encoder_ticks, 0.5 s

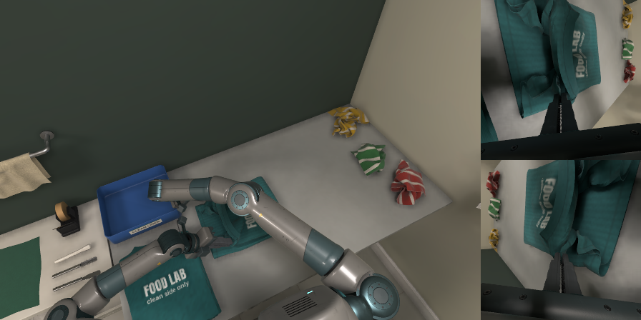R joints 100 -20 -127 43 -78 108 -125, 678 3 56, 0 -70 -72, 1 72 -70, 4. L joints 78 46 -82 129 -90 51 -101, 467 20 56, -1 -70 -72, -1 -72 70, 4. Torso joints 590. Base. Camera 50 120 1119, 56 -23 -79, -43 -90 -4
3184,1816,604,2532,1160,3274,621,4,2937,2572,1111,3513,1029,2628,895,4,590,0,0,2048

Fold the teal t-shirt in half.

3193,1831,634,2544,1177,3248,626,0,2976,2566,1093,3513,1040,2675,916,0,590,0,0,2048
